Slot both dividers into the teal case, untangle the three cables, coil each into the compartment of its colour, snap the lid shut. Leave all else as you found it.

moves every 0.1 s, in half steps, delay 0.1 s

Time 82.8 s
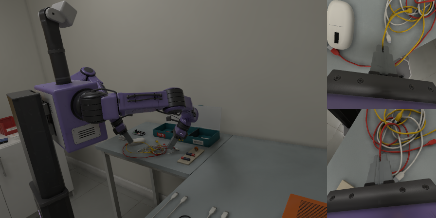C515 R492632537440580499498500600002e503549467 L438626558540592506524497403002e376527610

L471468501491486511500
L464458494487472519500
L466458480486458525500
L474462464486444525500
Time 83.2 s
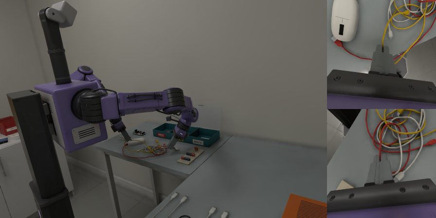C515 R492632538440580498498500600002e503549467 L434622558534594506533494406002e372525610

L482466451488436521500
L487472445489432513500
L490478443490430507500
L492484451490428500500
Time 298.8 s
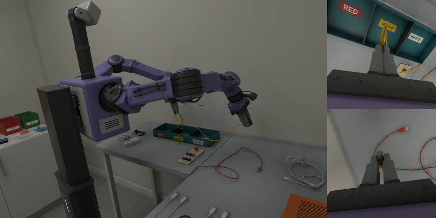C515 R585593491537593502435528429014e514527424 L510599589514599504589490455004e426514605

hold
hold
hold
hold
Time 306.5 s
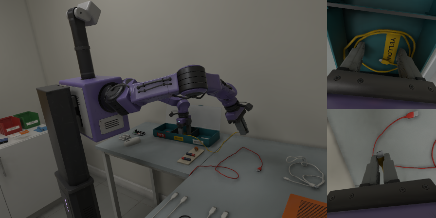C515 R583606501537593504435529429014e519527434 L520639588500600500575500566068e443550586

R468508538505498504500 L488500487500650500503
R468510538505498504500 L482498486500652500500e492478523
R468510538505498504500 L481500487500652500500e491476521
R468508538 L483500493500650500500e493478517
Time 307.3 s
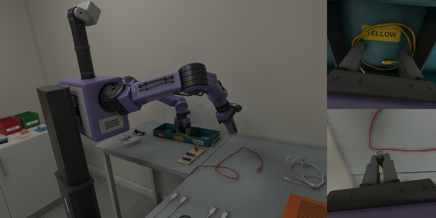C515 R574609513533594508435529429014e521526439 L517640585500600500563500422071e442547590

R468508538504498502500 L508500514500650500503
R468508538504498502500 L508500511500652500500
R468510538504498505500 L506500508498652501497
R468508538504498505500 L505500506500652500500
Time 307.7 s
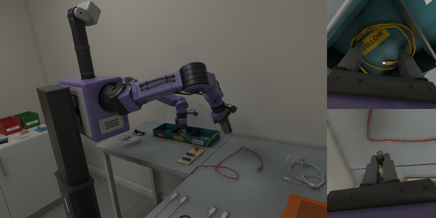C515 R569611519532594510436529429014e522526442 L518640587500600500488500401074e442549590

R470508537505498504500 L504500505500650500500
R467508536505498504500 L502500503499650498500
R467508536 L501500502500650500500
R467508536502498503500 L500500503500652500500
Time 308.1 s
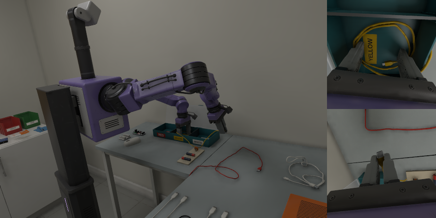C515 R564612525530595512436529429014e523526445 L518640588500600500420500440071e442550590

R468510538502498503500 L501500502500652500500
R468510538505498504500 L501500502500650500503
R470508537505498504500 L501500502500650500503
R477506526 L501500502500650500503
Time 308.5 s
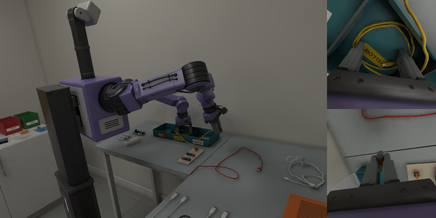C515 R560614530528595514436529429014e524526449 L518640588500600500401500516071e442551590

L498498501500644500497
L500500500500606500500
L500500500500564500500
hold
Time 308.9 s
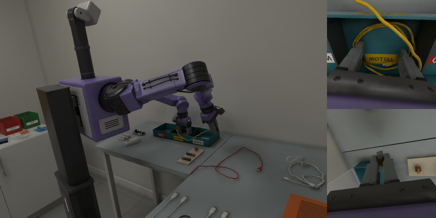C515 R557614534527595516436530429014e524526451 L518640588500600500439500579071e441551590

hold
hold
L500500500500500500503
L500500500500500500503
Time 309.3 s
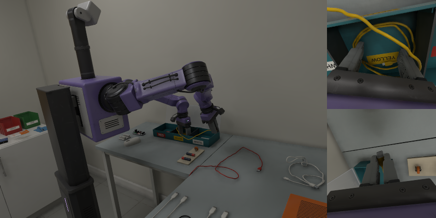C515 R557614534527595516436530429014e524526451 L519640588500600500449500586071e441552590

L499500498500500500503
L499500498500500500503
L498500501500500500503
L498498501500500500497
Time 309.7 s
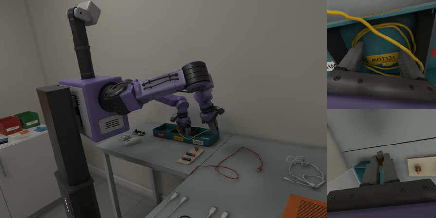C515 R557614534527595516436530429014e524526451 L519640588500600500449500586074e441552590

hold
hold
L500500500
hold
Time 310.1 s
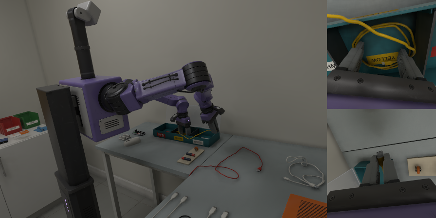C515 R557614534527595516436530429014e524526451 L518639588500600500449500586071e441551590

R498500501 L500500500500496500490
R494498505 L500498500500484500490
R487496509500498500500 L499498498500466500469e503492498
R481496514 L499494498500446500500
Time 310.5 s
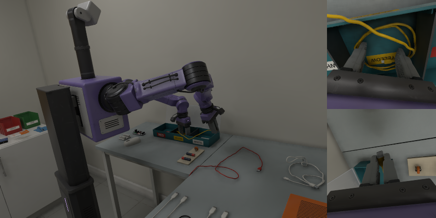C515 R557614534527595516436530429014e524526451 L518640588500600500447500585061e441551590

R479496515 L499490498500428500467
R479496515500498500500 L500470500500418500500
R479496515501498502500 L498450501500412500494
R477496516 L500422500500414500500
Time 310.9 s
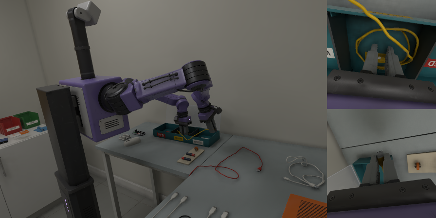C515 R554614536527595516437530428014e525525453 L518638588500600500422500563020e442549590

R476496515501498502500 L497402500500420500500
R476496515 L485402496500438500500
R477496516500496500500 L467412492500458500515
R477494516 L444418491500474497500
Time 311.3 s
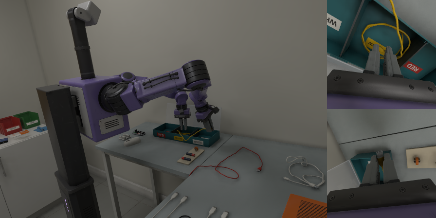C515 R550613539526595517437530428014e525525454 L518625588500600500403500525014e440539594

R479494515 L421420490500482493500
R484496512503498500500 L399428494501486487500e409398579
L384438497500488483500e393402578
L376446499500490480500
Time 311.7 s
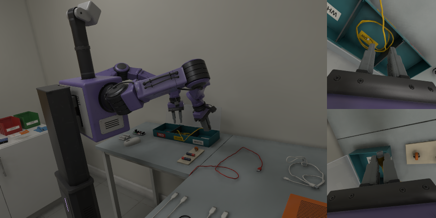C515 R547613541526595517439530427014e525524456 L508613587504600501401503512029e431525604

R498500501500500500500 L373450498500490480500
L373450498500490480500
L374452500500492480500
L374452503500492480500
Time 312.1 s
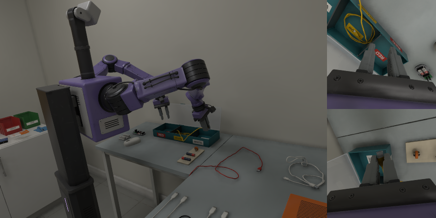C515 R547613541525595518439530427014e525524456 L489604587515599502401514506029e412512615

L374452503500492480500
L375452502501492482500
L378454499500492483500
L394460500499494491500
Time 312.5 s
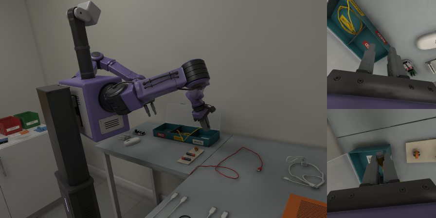C515 R547613541525595518439530427014e525524456 L470597588526597504403526502029e389505621

L416468500496496498500
L446480500
L473490500498498504500
R502500499 L488498501
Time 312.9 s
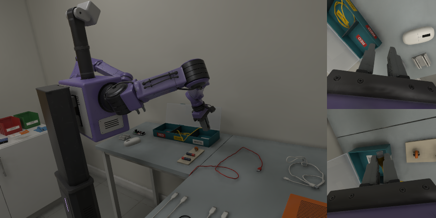C515 R547612541526595518439530427014e525524456 L455591588530595503405530499029e371506622

L497500500500500503500
hold
hold
R482482533499466498500
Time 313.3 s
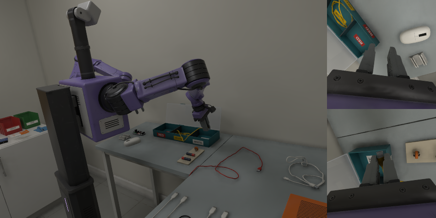C515 R547613541525595518439530427014e525524456 L454591588528596503404529498029e369506622

R466464569495430494500
R449444606489396485500
R440436628484378477500
R441436640480368470500
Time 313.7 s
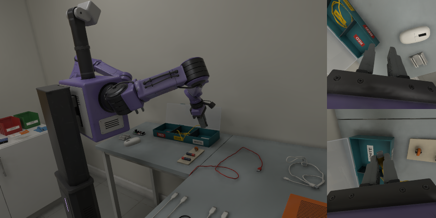C515 R543609549522595522462530412014e525522460 L454591588528596503404528498029e370506622

R445442639479362464500
R456454633477360462500
R463466626475358462500 L500500500
R466482613473358460500
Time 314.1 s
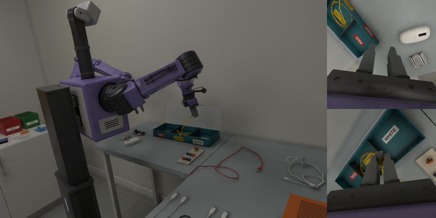C515 R535599570521594527534519408014e522517477 L454591588528596503404528498029e370506622

R466494599473358460500
R464506583473358460500
R461514568473358460500
R454522556475358459500
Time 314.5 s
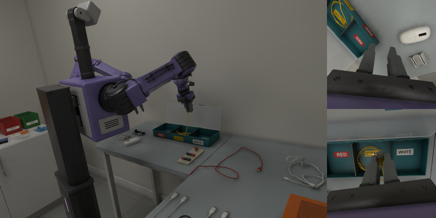C515 R530597587520594528590494456014e517518492 L454591588528596503404528498029e370506622

R450528544474358457500
R444534531474358457500
R441538521474358457500
R443540507474360457500
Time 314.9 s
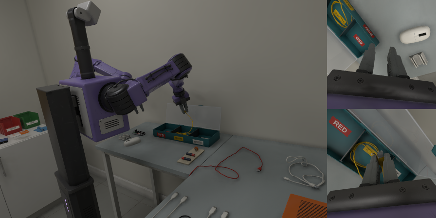C515 R522601595519594529591472531014e514520500 L454591588528596503404528498029e369506622

R445544496474360457500
R452546485474360457500
R459548478474358457500
R468550474472360458500
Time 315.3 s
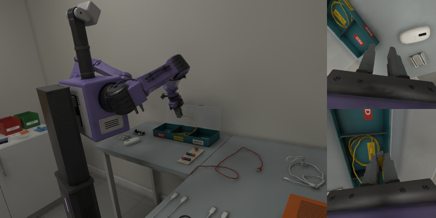C515 R514608595518594530537466586014e512521503 L454591588528596503404528498029e369506622

R473552470472362461500
R484554467471368464500
R490554470473372466500
R497552472472378468500
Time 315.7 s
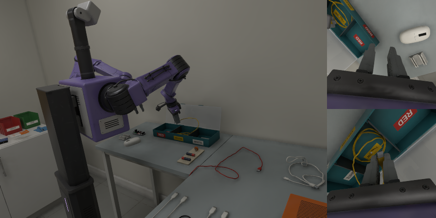C515 R509616591517594529462479590014e512522503 L454591588528596503404528498029e369506622

R502548476473388473500
R503534483480418482500
hold
R502506496
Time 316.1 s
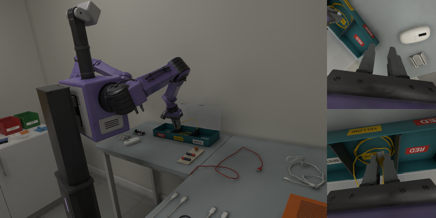C515 R509623587515596525415499553014e512524504 L454591588528596503404528498029e369506622

hold
R502500499499498498500
R500500500
hold
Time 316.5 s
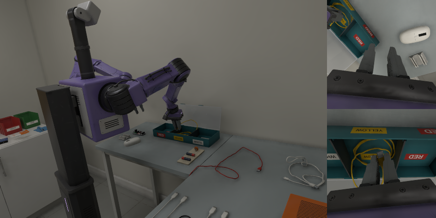C515 R509624586514596524411502545014e513525504 L454591588528596503404528498029e369506622

R499498498498500501500
R490498490490502507500
R480496480479504515500
R474498474466510522500
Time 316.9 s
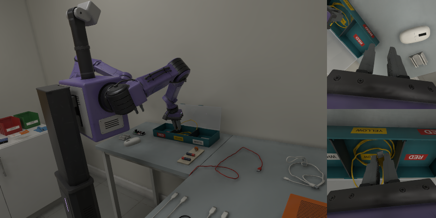C515 R509624586514596523411502545014e512525505 L454591588528596503404528498029e369506622

R473502473462514525500
R483508483459516525500
R493512493464514521500
R503522500473510517500
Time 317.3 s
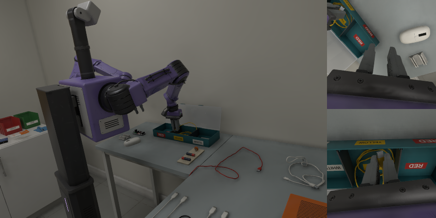C515 R506624582503600504414500550014e511528508 L454591588528596503404528498029e369506622

R509530506484504512500
R511536505492502506500
R511538502
R507538500
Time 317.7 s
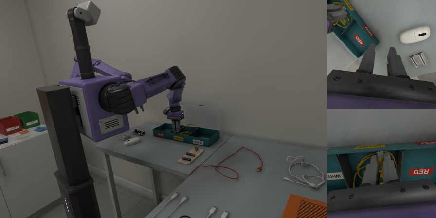C515 R506628583495600492416500554014e508535513 L454591588528596503404528498029e369506622

R508538497
R503528498
R502514499
hold
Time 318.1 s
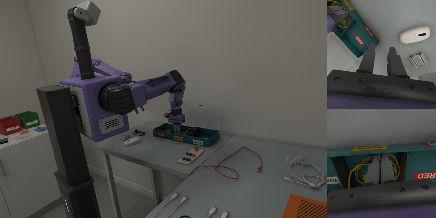C515 R507634583494599491416500554006e507539514 L454591588528596503404528498029e369506622

hold
hold
hold
hold
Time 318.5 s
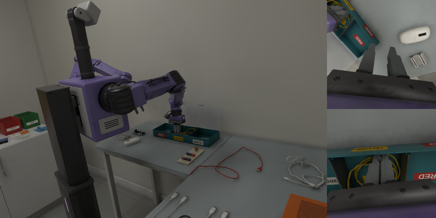C515 R507634583495600492416500554006e507539514 L454591588528596503404528498029e369506622

hold
hold
R501506502502500499500
R501512502503500498512
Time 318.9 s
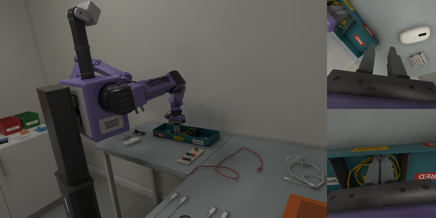C515 R507634583495600492416500554006e507539514 L454591588528596503404528498029e369506622

R501512502
hold
hold
R502498499
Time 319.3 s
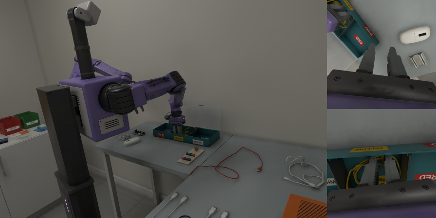C515 R507636583496600493416500554018e507540514 L454591588528596503404528498029e369506622

R502484499
R502466499502502499500e503472498
R503438500506512495500e510446483
R508416501513526491504e516426468
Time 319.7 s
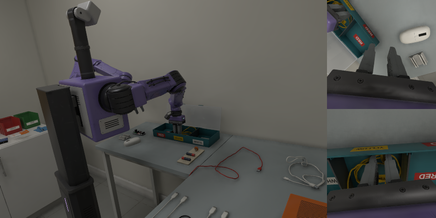C515 R508634583496600493416500554018e508538513 L454591588528596503404528498029e369506622

R520398503523558488500e524410451
R533390501532590486503
R549396496537616490500
R559410492538624495500
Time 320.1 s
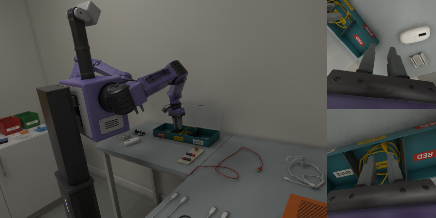C515 R510620583502600504432499573026e511526507 L454591588528596503404528498029e369506622

R549440492530596500500
R531466495518558501500
hold
hold
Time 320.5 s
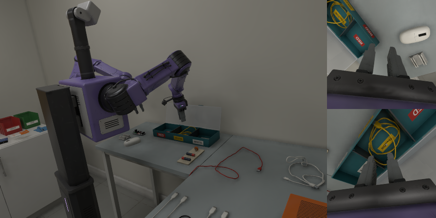C515 R518609582510598518479485596026e514517498 L454591588528596503404528498029e369506622

hold
hold
R503510510506544505474
R505520521515588511500
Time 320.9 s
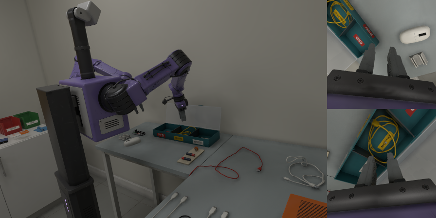C515 R518608582510598518483483597026e514516497 L454591588528596503404528498029e369506622

R509528526523624518500
R510530527528638522500e491512521
R510530525530644525500e491512521
R512528523533644525500e491512521
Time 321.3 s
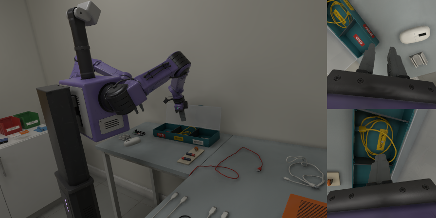C515 R519612586514597521535475590000e513518500 L454591588528596503404528498029e369506622

R512528523534644527500e492514520
R512528523537644530500e492516520
R513528525538642532500
R512528523541642532500
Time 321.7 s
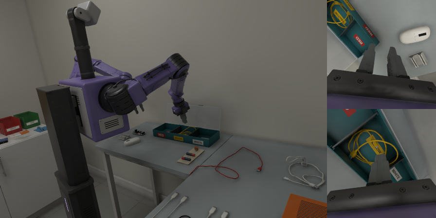C515 R521616589519595526590473535000e512520503 L454591588528596503404528498029e369506622

R513526525542640534500
R512528523541634532500
R515538524530598525500
R518550524518558514500
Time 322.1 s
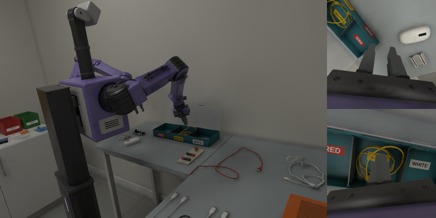C515 R523621593523592530591490459000e511524506 L454591588528596503404528498029e369506622

R515558521509526506500
R511562515
R505560506
R501554502
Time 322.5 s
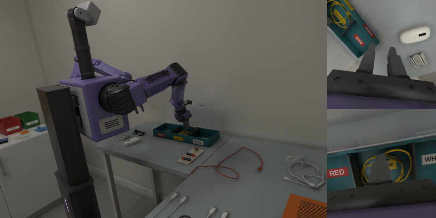C515 R526629596526591531578499437000e510531510 L454591588528596503404528498029e369506622

R500540500
R500522500
R498492497
R495458494501504502500
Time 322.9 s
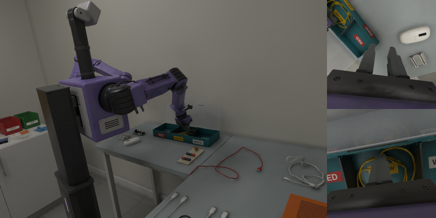C515 R526636597526591531578500437000e509536511 L454591588528596503404528498029e369506622

R494424482503522508500
R495402469508546514500e511420465
R501394450513578525500e513410453
R507400435518598529500
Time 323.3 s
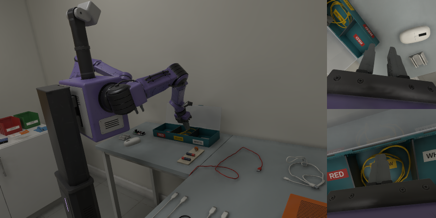C515 R525627595526592531572503431000e510529509 L454591588528596503404528498029e369506622

R507428445515582524500
hold
R501484484503524508500
hold
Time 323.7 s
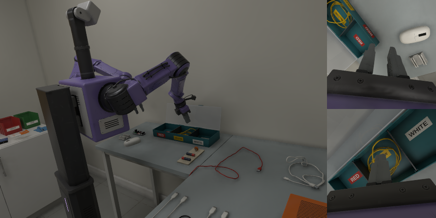C515 R526615586527592527536517408000e512518501 L454591588528596503404528498029e369506622

hold
hold
R512494479504512505534
R526490454506524508500
